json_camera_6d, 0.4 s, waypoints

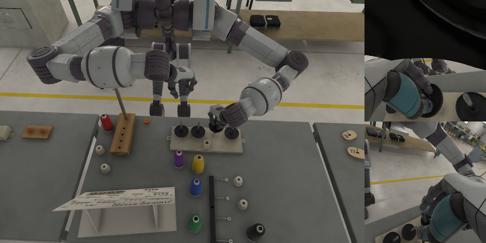R -4 -127 995, 0 57 82, 80 -49 35, 33, tips 21 31 153, 34 85 155, 9 84 155. L 177 13 1183, 0 59 81, 46 72 -52, 11, tips 21 -41 153, 33 -71 154, 9 -74 155. Base. Camera 1850, 0 -58 -81
{"right": {"position": [-0.004, -0.127, 0.995], "rotation": [-0.606, -0.653, 0.454, 0.796, -0.495, 0.350], "gripper": 0.033, "thumb": [0.021, 0.031, 0.153], "index": [0.034, 0.085, 0.155], "middle": [0.009, 0.084, 0.155]}, "left": {"position": [0.177, 0.013, 1.183], "rotation": [0.889, -0.369, 0.272, 0.459, 0.720, -0.521], "gripper": 0.011, "thumb": [0.021, -0.041, 0.153], "index": [0.033, -0.071, 0.154], "middle": [0.009, -0.074, 0.155]}, "base": [0.000, 0.000, 0.000]}

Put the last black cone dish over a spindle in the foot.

{"right": {"position": [-0.004, -0.127, 0.995], "rotation": [-0.606, -0.654, 0.454, 0.796, -0.495, 0.350], "gripper": 0.033, "thumb": [0.021, 0.031, 0.153], "index": [0.034, 0.084, 0.155], "middle": [0.009, 0.085, 0.155]}, "left": {"position": [0.177, 0.045, 1.228], "rotation": [0.889, -0.368, 0.273, 0.458, 0.720, -0.522], "gripper": 0.000, "thumb": [0.022, -0.051, 0.151], "index": [0.032, -0.066, 0.153], "middle": [0.009, -0.070, 0.154]}, "base": [0.000, 0.000, 0.000]}
